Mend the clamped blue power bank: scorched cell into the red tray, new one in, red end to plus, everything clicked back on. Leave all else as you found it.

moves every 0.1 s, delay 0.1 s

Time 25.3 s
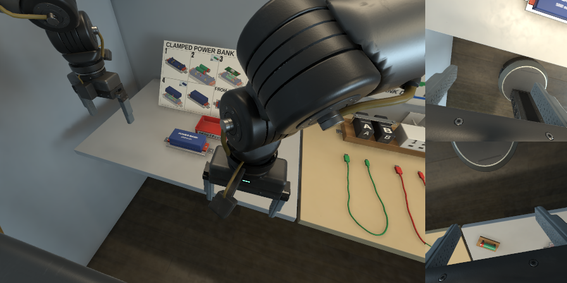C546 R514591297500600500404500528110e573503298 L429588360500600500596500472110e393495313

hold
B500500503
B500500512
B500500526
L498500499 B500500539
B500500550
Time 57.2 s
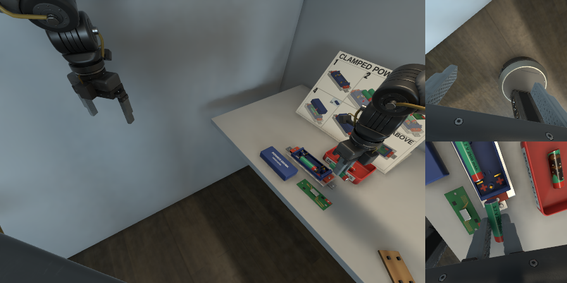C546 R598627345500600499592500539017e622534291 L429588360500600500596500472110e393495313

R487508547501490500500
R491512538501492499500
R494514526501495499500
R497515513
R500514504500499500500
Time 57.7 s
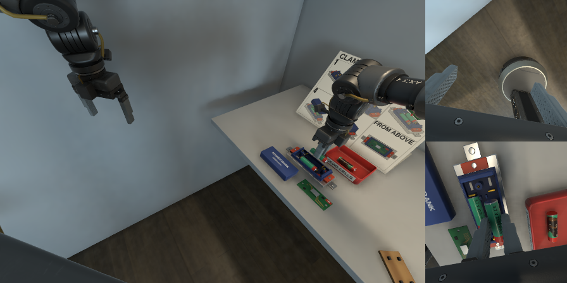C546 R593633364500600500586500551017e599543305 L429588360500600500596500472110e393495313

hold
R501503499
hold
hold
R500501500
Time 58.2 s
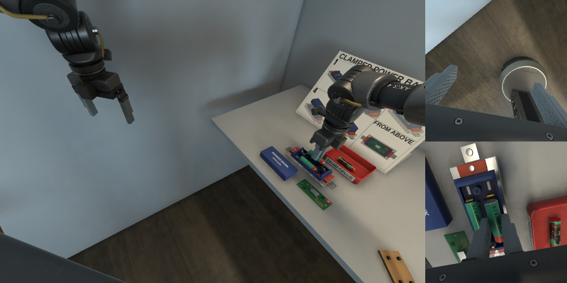C546 R593635364500600500586500552017e599544306 L429588360500600500596500472110e393495313

R500503500
R500506500
R500507500
R500508500
R500508499
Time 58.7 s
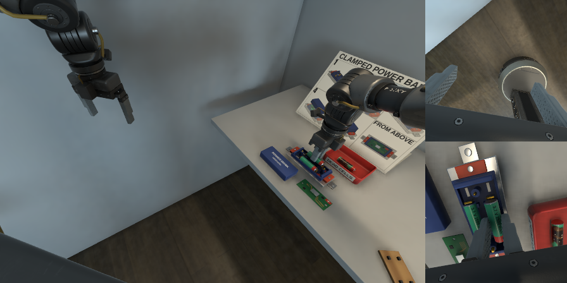C546 R593638365500600500586500552017e598546306 L429588360500600500596500472110e393495313

R500507499
R500508499
R500509499
R501508499
hold
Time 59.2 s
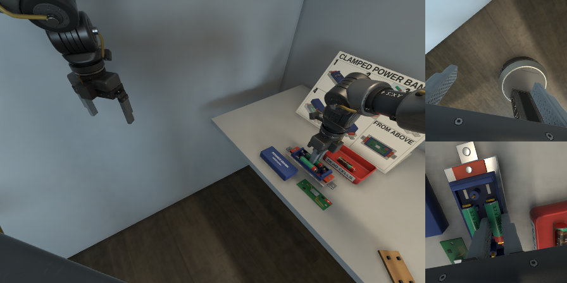C546 R593640365500600500586500552017e598548307 L429588360500600500596500472110e393495314

hold
R501503499
R500501499
R500499499
R500498499
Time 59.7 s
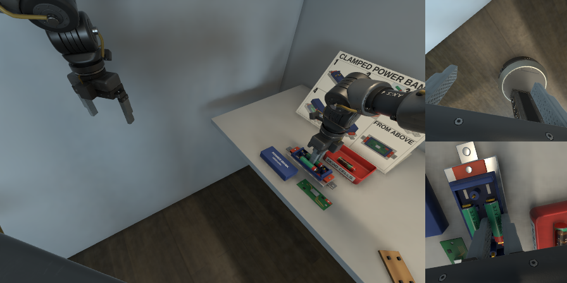C546 R593640364500600500586500552017e598548306 L429588360500600500596500472110e393495313

hold
hold
R501498499500500500510
R501498499500500500505
hold
R499500500
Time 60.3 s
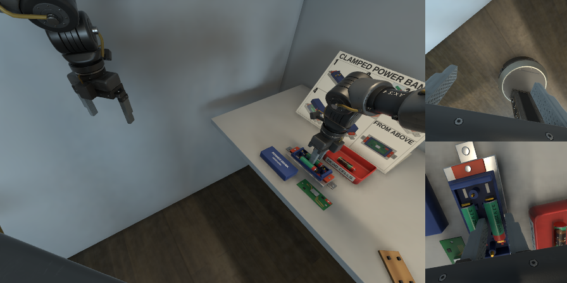C546 R593640364500600500586500551026e599547306 L429588360500600500596500472110e393495313

hold
hold
R500496500
R500490499
R500483497
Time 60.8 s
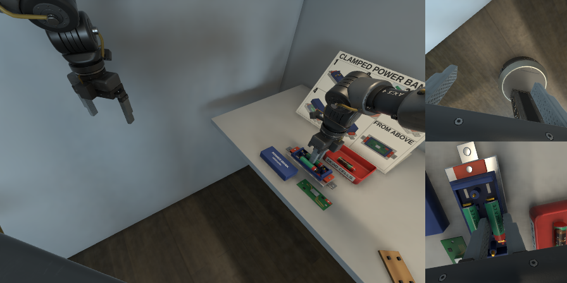C546 R593639365500600500586500552022e598547306 L429588360500600500596500472110e393495313

R498479493
R495481482500500500509
R490486467
R487492454
R485499447
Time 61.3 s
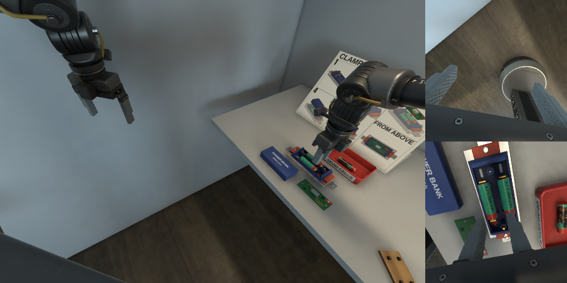C546 R590630355500600500586500552031e607539301 L429588360500600500596500472110e393495313

R485506450e527497482
R487514459
R491518472
R495518486
R499513496
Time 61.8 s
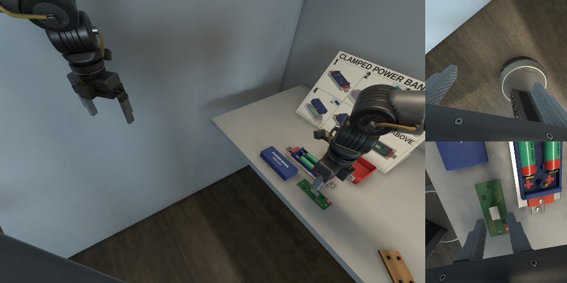C546 R584636334500600500586500552031e620540293 L429588360500600500596500472110e393495313

R500506499
hold
hold
hold
R500504500
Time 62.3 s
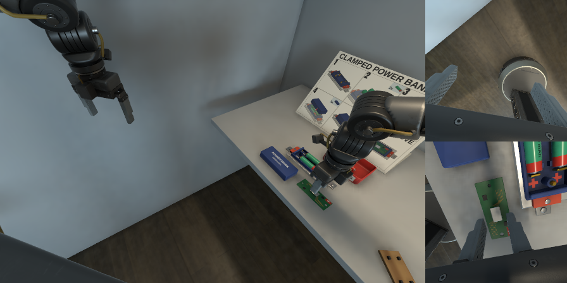C546 R584638334500600500586500552031e620541294 L429588360500600500596500472110e393495313

R500508500
R501513500
R501515500
R500514500
R500509500
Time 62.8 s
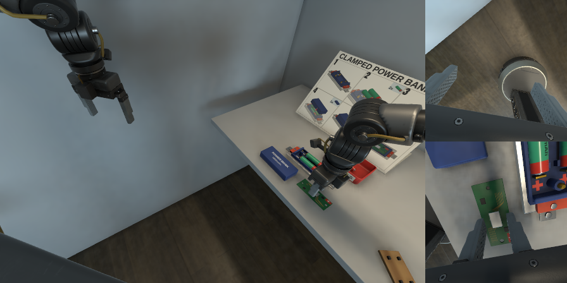C546 R584643334500600500586500551031e620544294 L429588360500600500596500472110e393495313

R500505500
R500503499
hold
hold
R500500500500500500469
hold
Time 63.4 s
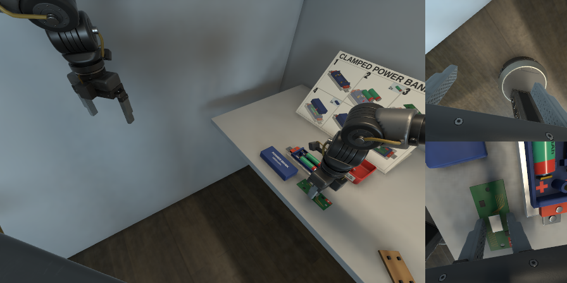C546 R584646334500600500586500552031e620546295 L429588360500600500596500472110e393495313

hold
hold
hold
hold
R500492500
R500484500
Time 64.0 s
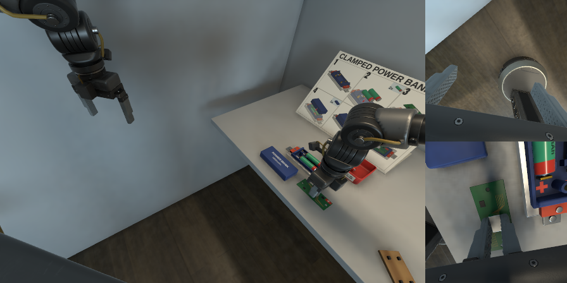C546 R584645334500600500586500552015e620545295 L429588360500600500596500472110e393495313

R500474500
R500469502
R502470511
R505476523
R508484539
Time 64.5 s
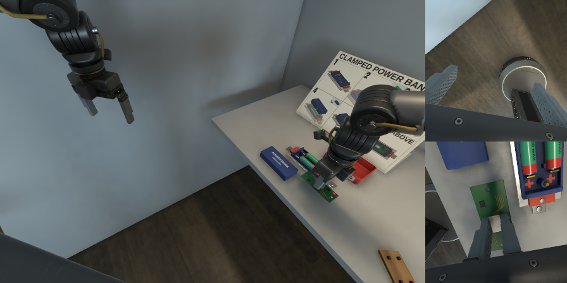C546 R584633336500600500586500552015e620538294 L429588360500600500596500472110e393495313

R510491549e469496519
R510500550
R509505546
R506511530
R504512516
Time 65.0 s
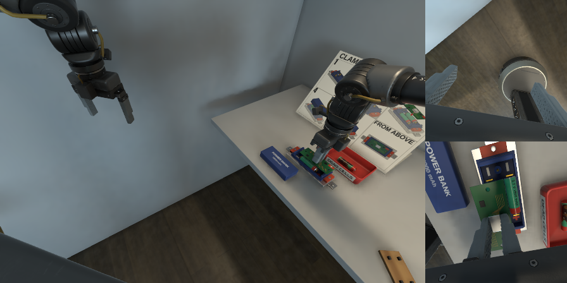C546 R589630358499600499586501552015e605538302 L429588360500600500596500472110e393495313

R502509505
hold
hold
hold
R500502500
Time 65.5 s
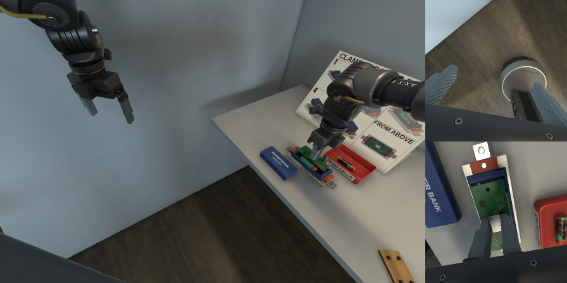C546 R589633362500600500586500552015e600542305 L429588360500600500596500472110e393495313

R500505499
R501507499
R501507499
R500508500
R500509500
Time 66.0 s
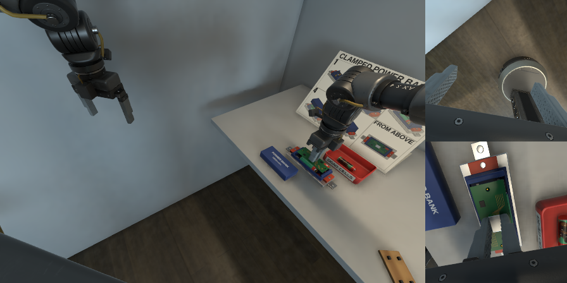C546 R589636362500600500586500552015e601543305 L429588360500600500596500472110e393495313

R500510500
R500513500
R500513500
hold
R500508499
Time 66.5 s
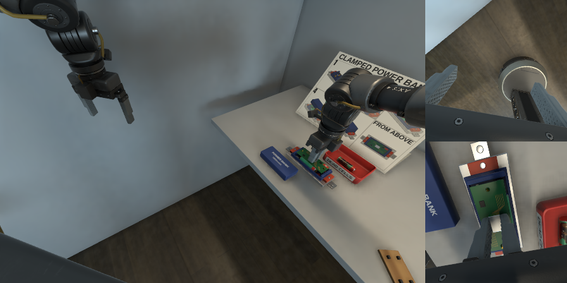C546 R590637363500600500586500552015e600545306 L430588360500600500596500472110e393495314

R500503499
R500500499
R500498499
R500497499
hold
hold
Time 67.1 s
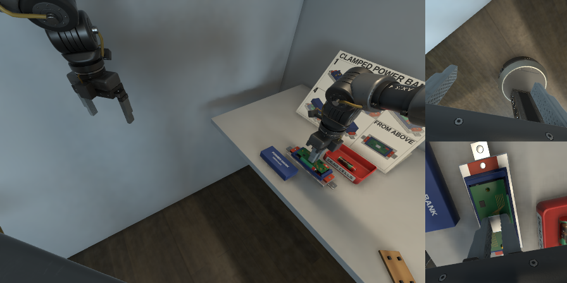C546 R589636362500600500586500552015e601544305 L429588360500600500596500472110e393495313

R500497499500500500512
hold
hold
hold
R500498500499500500540
R500493500499500500540
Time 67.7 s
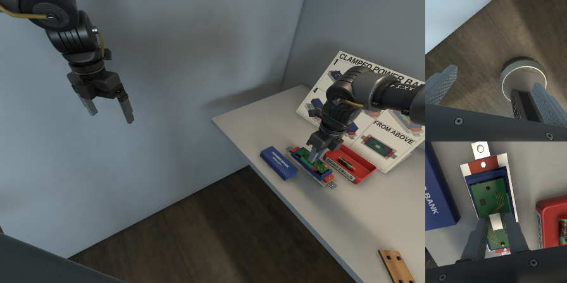C546 R589635362500600500586500551034e600543305 L429588360500600500596500472110e393495313

R497488501500500500537
R491484500
R480485500
R467489502
R457496503
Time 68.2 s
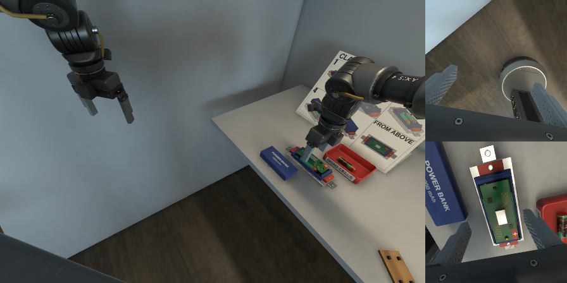C546 R585629363500600500586500551078e599539305 L429587360500600500596500472110e393495313

R452500503
R455506502
R463511502
R475514501
R487514501
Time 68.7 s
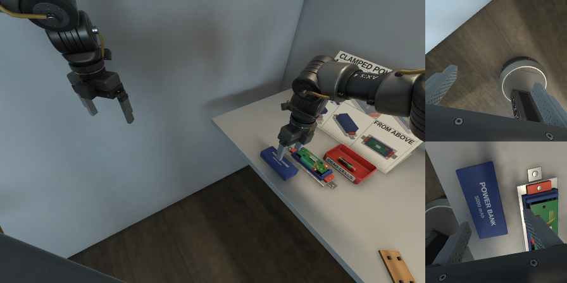C546 R564631364500600500586500551078e586541310 L429588360500600500596500472110e393495313

R496510500
hold
hold
hold
R500500500
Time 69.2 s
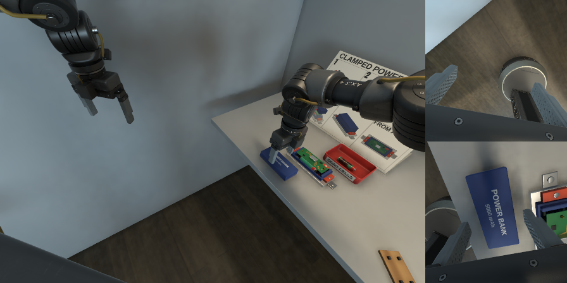C546 R560635364500600500586500551078e583544311 L429588360500600500596500472110e393495313

R500501500
R500505500
R500510500500501500500
R500517500
R500522500
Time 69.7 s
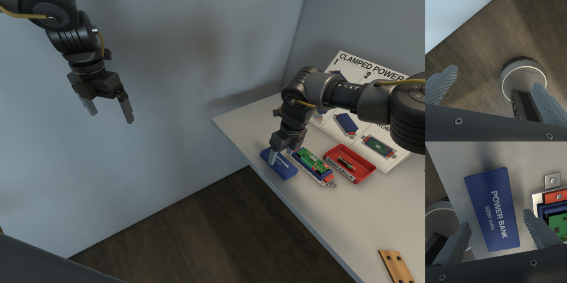C546 R560639364500600500586500551078e583547311 L429588360500600500596500472110e393495313

R500519500
R500513500
R500506500
R500503500
hold
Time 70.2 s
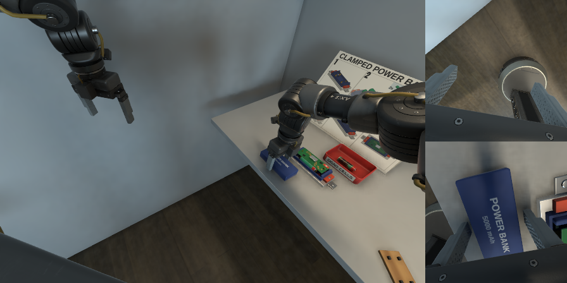C546 R560645364500600500586500551078e582551311 L429588360500600500596500472110e393495313

hold
R500500500500500500460
R500500500500500500460
R500500499500500500460
R500500499500500500460
R500500500500500500490
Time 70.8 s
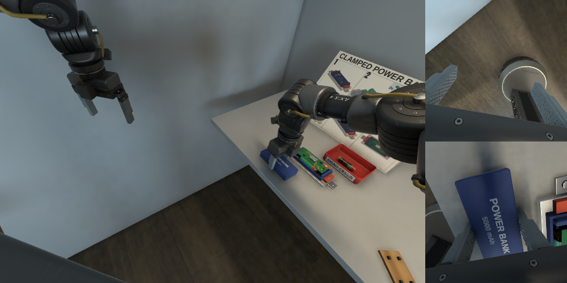C546 R560645364500600500586500551058e582551311 L429588360500600500596500472110e393495313

R500500500500500500490
R500500500500500500490
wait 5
R500494500
R500487500
R501477500
